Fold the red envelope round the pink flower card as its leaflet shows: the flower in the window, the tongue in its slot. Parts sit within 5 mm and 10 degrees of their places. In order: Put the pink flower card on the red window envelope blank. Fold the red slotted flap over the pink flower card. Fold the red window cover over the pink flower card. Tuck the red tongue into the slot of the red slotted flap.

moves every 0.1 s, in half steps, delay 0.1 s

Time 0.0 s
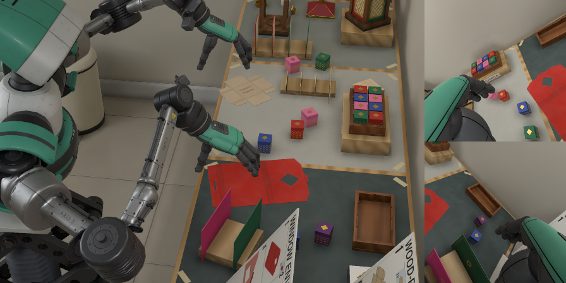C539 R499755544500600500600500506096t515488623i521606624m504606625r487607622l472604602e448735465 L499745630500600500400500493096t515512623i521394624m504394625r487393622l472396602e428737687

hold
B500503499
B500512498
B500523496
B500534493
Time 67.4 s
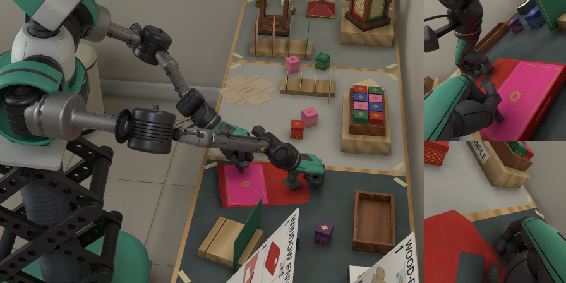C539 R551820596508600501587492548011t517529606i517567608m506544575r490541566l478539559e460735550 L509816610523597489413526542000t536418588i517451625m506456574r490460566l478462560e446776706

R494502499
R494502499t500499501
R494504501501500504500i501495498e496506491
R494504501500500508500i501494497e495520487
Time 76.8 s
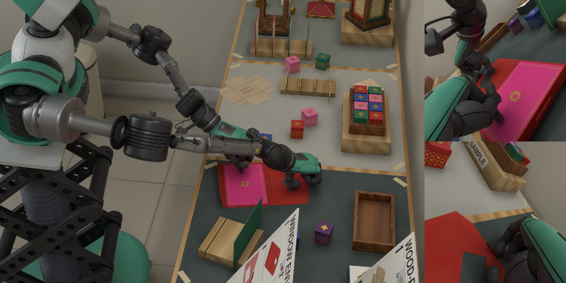C539 R550819597514599503587487548009t517528607i518562605m506544575r490541566l478539559e458736546 L509816610523597488413526542000t536418588i517450625m506456574r490460566l478462560e446776706

Ri499503502
R500506498i499503503
R498508498499500504500i499504503
R498508498500500508500i499504503
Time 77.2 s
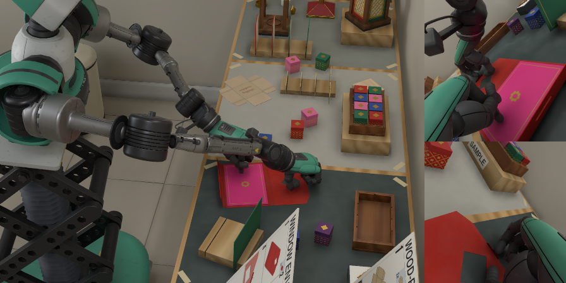C539 R550819597513599503587487548010t517528607i518563606m506544575r490541566l478539559e458736546 L509816610523597489413526542000t536418588i517450625m506456574r490460566l478462560e446776706

R497508497499500513500i499505503
R500508498499502515500
R500508498499500515500t501499500
R498508500499500515500
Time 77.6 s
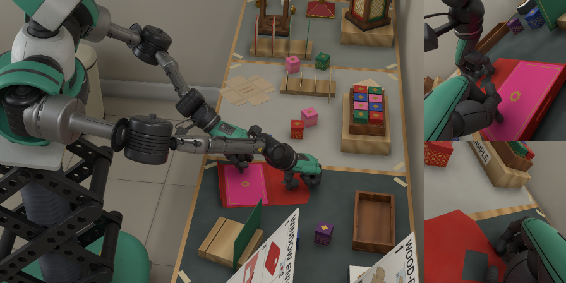C539 R549820597505600502588495548012t517528607i517567609m506544575r490541566l478539559e458738546 L509816610523597488413526542000t536418588i517450625m506456574r490460566l478462560e446776706

R498508500499500515500
R500506500499500513500t500501500
R502504502
R507500496i500499500
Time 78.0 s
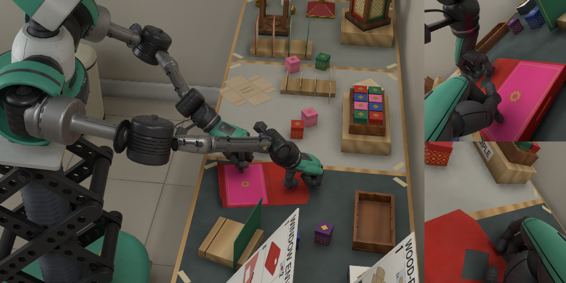C539 R548820597496600501588503548013t518528607i517568609m506544575r490541566l478539559e459740549 L509816610523597488413526542000t536418588i517450625m506456574r490460566l478462560e446776706

R510494490500498502500i500498500
R514490479
R514490470500500502500
R511492467i500499499
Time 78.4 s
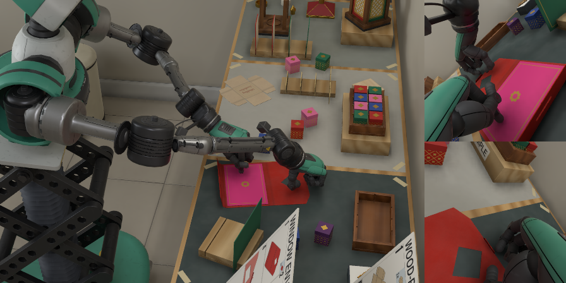C539 R550818594495600501588504548012t518528607i517566609m506544575r490541566l478539559e459741549 L509816610523597488413526542000t536418588i517451625m506456574r490460566l478462560e446776706

R507496474
R504500483
R503502493500500502500
hold
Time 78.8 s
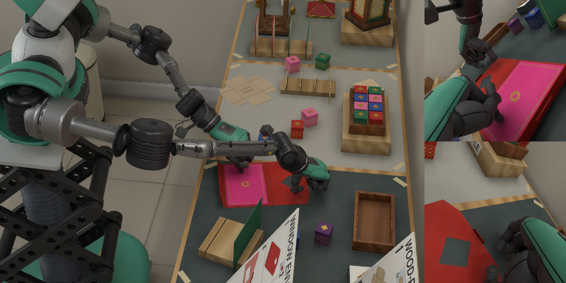C539 R551817589495600501588504548011t518529607i517565608m506544575r490541566l478539559e458742547 L509816610523597489413526542000t536418588i517451625m506456574r490460566l478462560e446776706

hold
hold
R504504499t499503500i500498500
R506506499t500503499i501497499m500500499r500500499
R508510500498500500500t500501500i500498500m499500500r500499500
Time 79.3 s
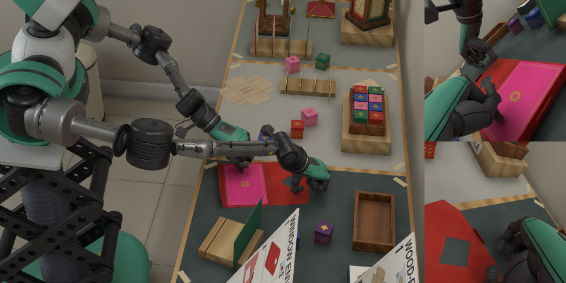C539 R551817589494600501588504548011t518529607i517565608m506544575r490541566l478539559e458742548 L509816610523597489413526542000t536418588i517451625m506456574r490460566l478462560e446776706

R510512500t500500499i500498499
R508510500t501504498i501495498m500500498r500500498l501500499
R506508501t500501500i500499500m501500500r500501500l501500501
Rt500503499i500496499m500500499r500500499l500500499
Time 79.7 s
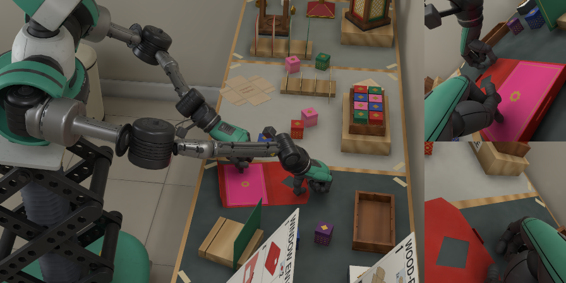C539 R552819589494600500588505548006t518531606i518562607m506543574r490540566l479539559e459744550 L509816610523597488413526542000t536418588i517451625m506456574r490460566l478462560e446776706

Rt499499501i499501501m500500501r500500501l500500501
Rt500501500i500498500
Rt500499501i500502501m500500501
R504502499
hold
R502504500
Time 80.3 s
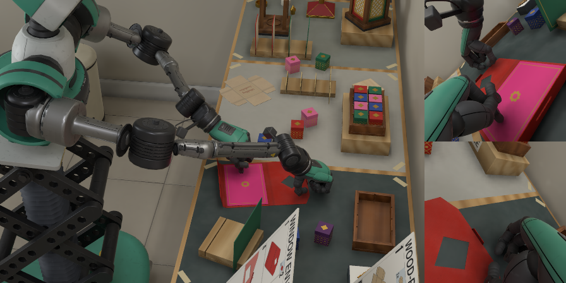C539 R553819589494600500588505548005t518533606i518561607m506543574r490540566l479539560e459745551 L509816610523597488413526542000t536418588i517451625m506456574r490460566l478462560e446776706

R502506500
R502506500
R502506500
R502506500
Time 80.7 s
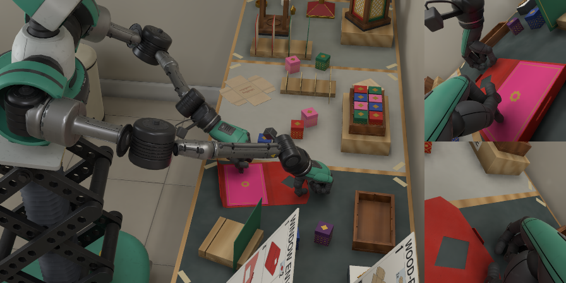C539 R553820589494600500588505548005t518533606i518562607m506543574r490540566l479539560e459745551 L509816610523597488413526542000t536418588i517451625m506456574r490460566l478462560e446776706

R502506500
R502506500
hold
R502508500500500500500i499500501
R502502500
hold
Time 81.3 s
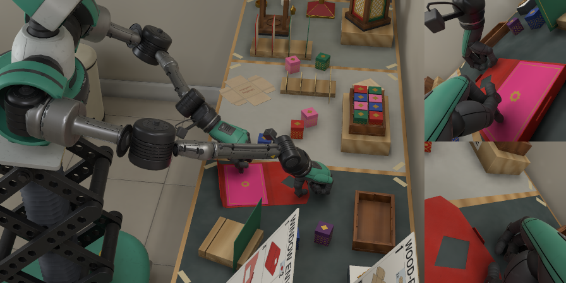C539 R553820589495600501588504548005t518533606i518561607m506543574r490540566l479539560e459746552 L509816610523597488413526542000t536418588i517450625m506456574r490460566l478462560e446776706

hold
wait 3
R500504500
hold
hold
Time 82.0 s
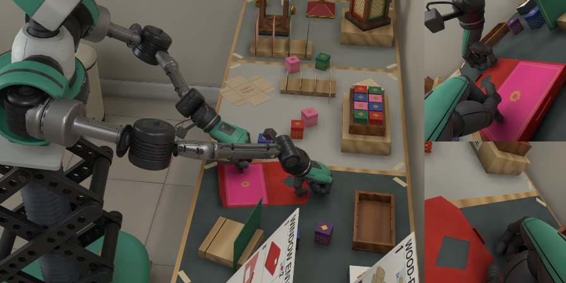C539 R553820589495600501588504548005t518532606i518562608m506543574r490540566l479539560e459745551 L509816610523597488413526542000t536418588i517451625m506456574r490460566l478462560e446776706

hold
R500504498
hold
R500504498
R500504498
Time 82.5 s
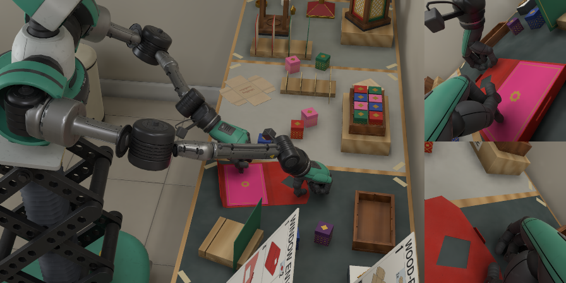C539 R552820589495600501588504548005t518532606i518562608m506543574r490540566l479539560e459745551 L509816610523597488413526542000t536418588i517450625m506456574r490460566l478462560e446776706

R498504498
hold
hold
R498504500
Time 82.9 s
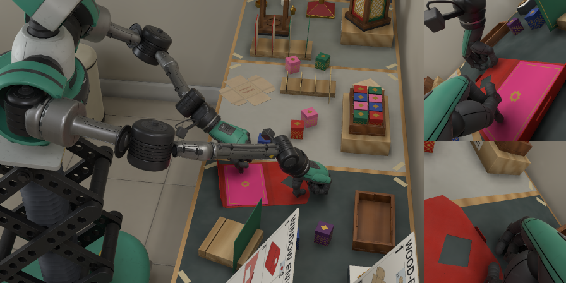C539 R552820589495600501588504548005t518532606i518562608m506543574r490540566l479539560e459745550 L509816610523597488413526542000t536418588i517450625m506456574r490460566l478462560e446776706

hold
R498504500
hold
R500504498
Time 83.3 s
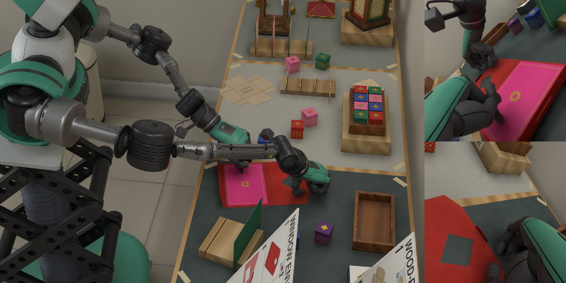C539 R551820589495600501588504548005t518532606i518562608m506543574r490540566l479539560e459744549 L509816610523597488413526542000t536418588i517451625m506456574r490460566l478462560e446776706

R498504498
hold
hold
R498506498
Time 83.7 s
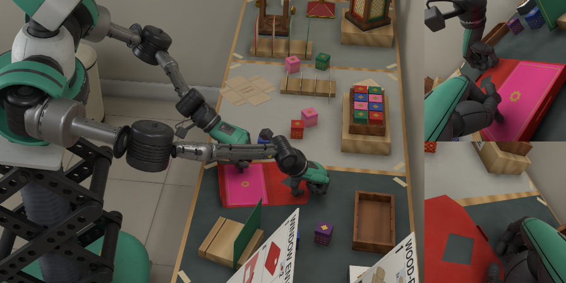C539 R551820589495600501588504548006t518532606i518562608m506543574r490540566l479539560e458744548 L509816610523597488413526542000t536418588i517451625m506456574r490460566l478462560e446776706

hold
R502502500500500500500
R502504500
Ri500498499
R502504500
Ri500498499
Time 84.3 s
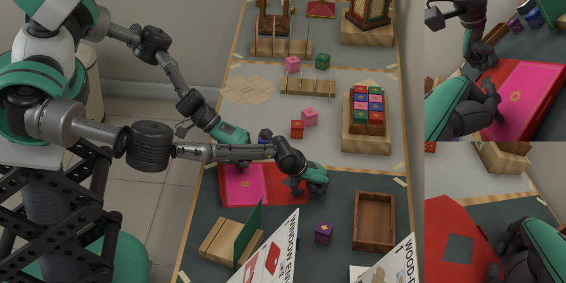C539 R551820589495600501588504548006t518532606i518563608m506543574r490540566l479539560e458744548 L509816610523597488413526542000t536418588i517451625m506456574r490460566l478462560e446776706

hold
Ri500497499
R500504500
R498504500
R498500498
R498494498
R496486501
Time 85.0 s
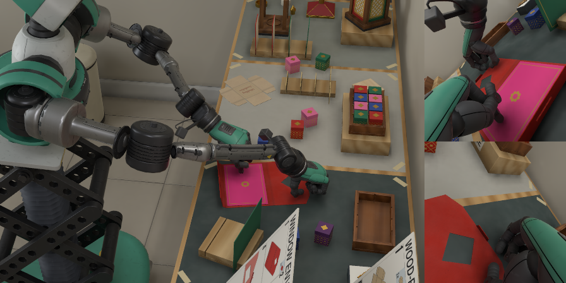C539 R550820589495600501588504548006t518532606i518563608m506543574r490540566l479539560e458744547 L509816610523597488413526542000t536418588i517451625m506456574r490460566l478462560e446776706

R496476501i501495498
R492466500
R485458499 L497526503
R476454501i501494498
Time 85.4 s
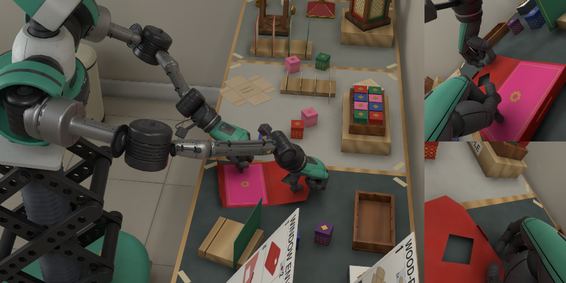C539 R550815589495600501588504548006t518532606i517564609m506543574r490540566l479539560e458740545 L509816610523597488413526542000t536418588i517451625m506456574r490460566l478462560e446776706

R467452501i501493497
R459456499e481454461
R451462498i501493497
R444470498
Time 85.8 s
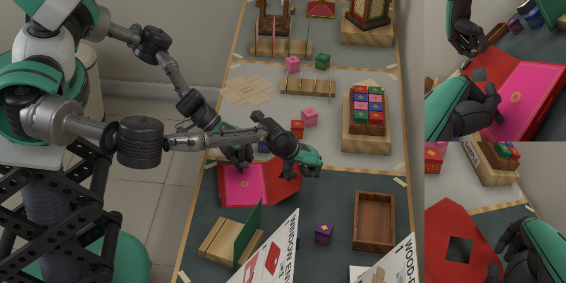C539 R544804588496600501588503547006t518532606i518562607m506543574r490540566l479539560e454731537 L509816610523597488413526542000t536418588i517452625m506456574r490460566l478462560e446776706

R440478497499498504500
R442488496i500498501
R446496495i500500503
R452500494i499502504e473480471
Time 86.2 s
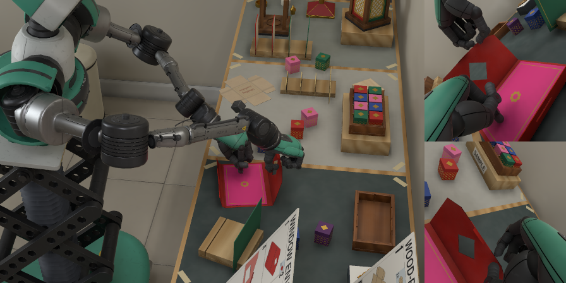C539 R532797588495600501588504548002t518532606i519556604m506543574r490540566l479539560e448725528 L509816610523597488413526542000t536418588i517451625m506456574r490460566l478462560e446776706

R458504495i499504504
R468508495i498505504
R481504498i499504501
R492502500
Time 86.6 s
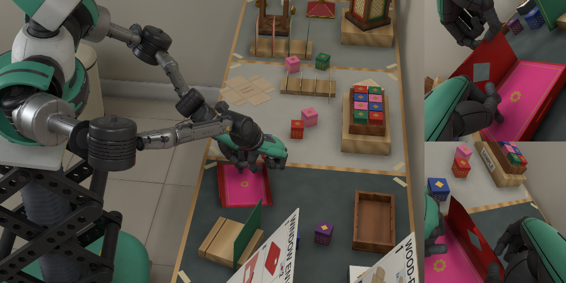C539 R523798587495600501588505548004t518532606i518560608m506543574r490540566l479539560e443722523 L509816610523597488413526542000t536418588i517451625m506456574r490460566l478462560e446776706

R502504502
R515508503i500501499
R527510502i500500499
R527508502
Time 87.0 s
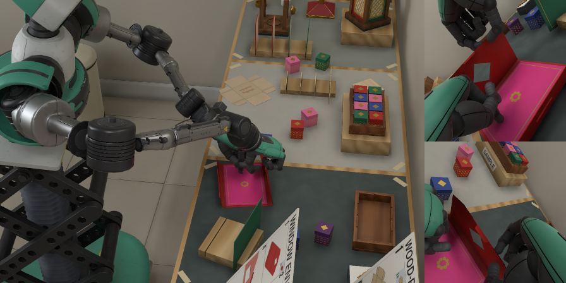C539 R523798587494600500588505548005t518532606i518562608m506543574r490540566l479539560e443722523 L509816610523597488413526542000t536418588i517451625m506456574r490460566l478462560e446776706

R516506501
hold
hold
hold
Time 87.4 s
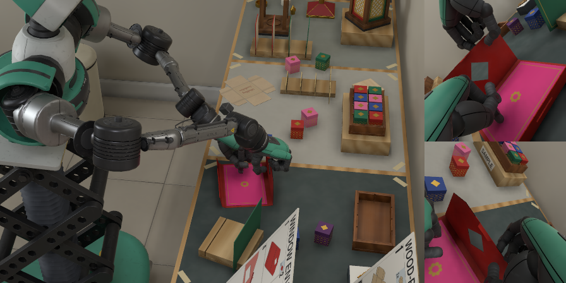C539 R526799588494600500587505548006t518532606i518562608m506543574r490540566l479539560e445723525 L509816610523597488413526542000t536418588i517451625m506456574r490460566l478462560e446776706

Rt500505500i501495500
hold
Ri501495500
Ri500495500
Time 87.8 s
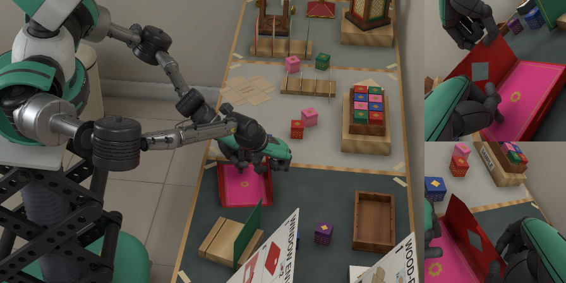C539 R526799588494600500587505548000t518536606i519558608m506543574r490540566l479539560e445723525 L509816610523597488413526542000t536418588i517451625m506456574r490460566l478462560e446776706

Ri500495500
Rt500501500i501495500
Rt500502500i500499499
Rt500501499i500497498
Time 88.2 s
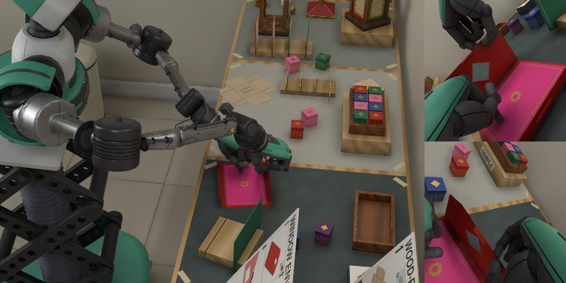C539 R526799588494600500587505548000t518537607i519554609m506543574r490540566l479539560e445723525 L509816610523597488413526542000t536418588i517451625m506456574r490460566l478462560e446776706

Rt501506495i502492494m500500497r500500497l500500498
Rt501511493i503487492l501500497
Rt501512493i502487492m500500497r500500497
Rt500513493i501486492m500500497r500500497l501501497
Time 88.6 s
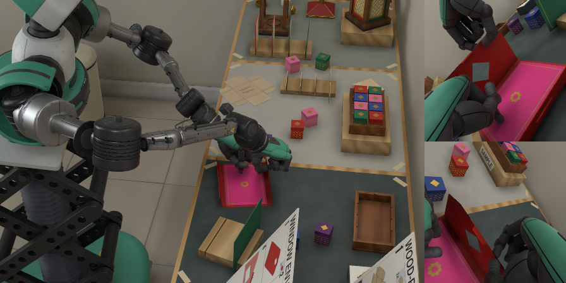C539 R526799588494600501588505548000t519538606i520554608m506543571r490540563l479539557e445723525 L509816610523597488413526542000t536418588i517451625m506456574r490460566l478462560e446776706

Rm500500497r500500497
Rm500500497r500500497l500500498
Ri502487491m500500497r500500497l500500498
R500502500
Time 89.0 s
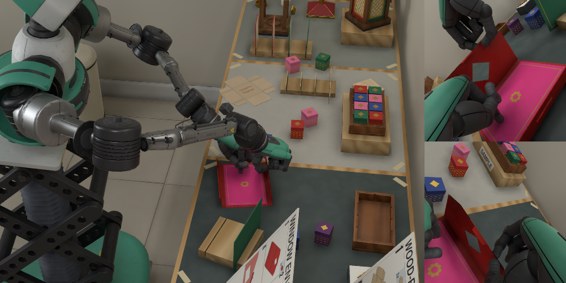C539 R526799588495600501588504548000t519538606i520553608m506543568r491540560l479540555e445723525 L509816610523597488413526542000t536418588i517451625m506456574r490460566l478462560e446776706

R498498498m500500497r500501497l500501498
R496494499
R491490498
R487490499m500501498r499501499l500501499
